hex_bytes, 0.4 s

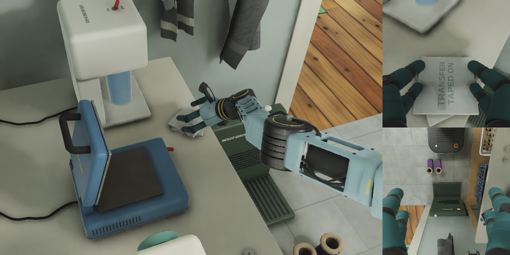R 511 444 611, 0 100 0, -93 0 -37, 112, tips 19 -66 131, 19 66 131, -19 66 131, -19 -66 131. L 37 890 880, -63 64 43, 57 0 82, 57, tips 19 36 131, 19 -36 131, -19 -43 131, -19 44 131. Camera 927, 3 73 68, 100 -4 0

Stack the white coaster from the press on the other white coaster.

8008018008008008000008008008008008008008008008008008008008007FE8008008008002BF80090680580075480380052E876800AD8876
